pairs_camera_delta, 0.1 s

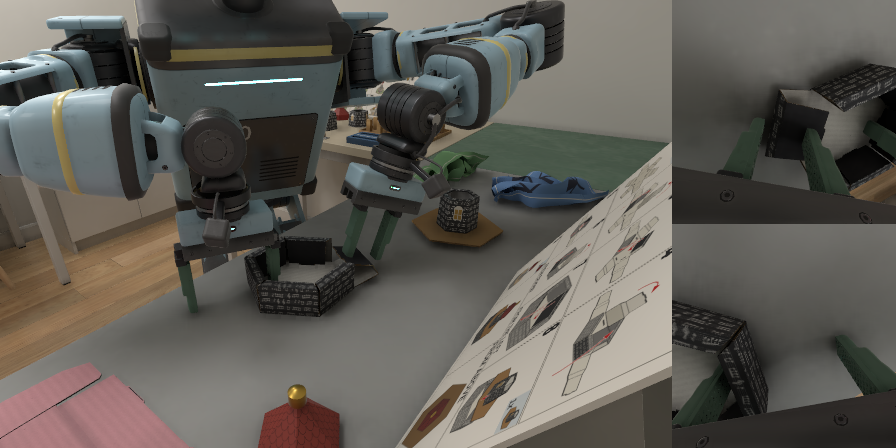R -139 93 552, 0 90 43, -92 17 -36, 99. L 42 38 609, -29 91 30, -88 -13 -46, 39. Base. Camera 337, -1 -90 -44

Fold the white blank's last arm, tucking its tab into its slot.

R: position x=+0 y=+7 z=+4 rotation rx=-0.4 ry=-0.2 rz=+1.6 grip=+1 | L: position x=+2 y=+2 z=+1 rotation rx=-1.5 ry=-1.6 rz=+3.4 grip=-1 | base forward=+0 left=+0 turn_left=+0.0
